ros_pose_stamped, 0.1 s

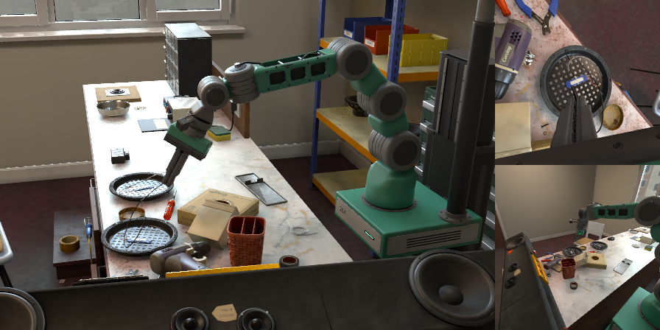R 711 -30 180, 45 -8 -89, 74 -52 42, 2. Camera 1007 1463 830, -30 -88 -37, -95 32 1
pose: {position: {x: 0.7106, y: -0.0300, z: 0.1803}, orientation: {x: 0.851, y: 0.469, z: 0.184, w: 0.148}}
gripper: {position: 0.0016}

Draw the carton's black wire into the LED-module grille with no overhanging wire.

pose: {position: {x: 0.6905, y: -0.0320, z: 0.1943}, orientation: {x: 0.850, y: 0.473, z: 0.185, w: 0.142}}
gripper: {position: 0.0046}
